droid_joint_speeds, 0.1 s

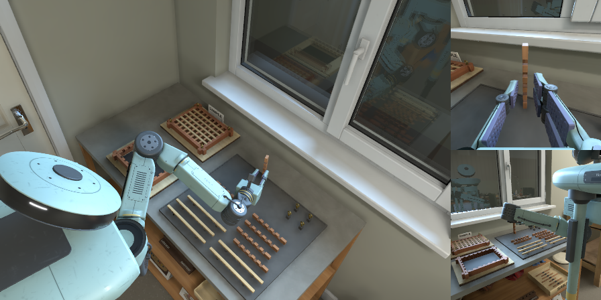R joints -57 105 104 130 160 92 -112, 799 71 117, 86 44 -26, 45 -89 0, 26. Torso joints 619. Base. Camera 141 -542 1250, 41 52 -75, 81 -58 4

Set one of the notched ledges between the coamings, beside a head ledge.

[-0.01, -0.03, 0.04, -0.13, 0.05, -0.13, 0.03, 0.79, 0.000, 0.000, 0.000, 0.00]
